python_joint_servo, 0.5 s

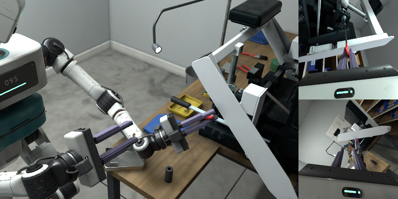R joints 76 12 -32 50 -66 72 1, 645 25 1084, 11 99 -7, 47 -11 -88, 36. L joints 53 15 -46 57 -74 -74 29, 730 354 989, 60 66 45, -59 -1 81, 10. Torso joints 217. Camera 1056 -463 1632, -48 67 -57, 80 60 4
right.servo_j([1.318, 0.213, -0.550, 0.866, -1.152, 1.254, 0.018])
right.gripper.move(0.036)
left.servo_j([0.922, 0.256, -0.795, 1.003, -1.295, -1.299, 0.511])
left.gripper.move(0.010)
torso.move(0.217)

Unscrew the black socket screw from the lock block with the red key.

left.servo_j([1.063, 0.100, -0.859, 0.517, -1.496, -1.461, 1.058])
left.gripper.move(0.000)
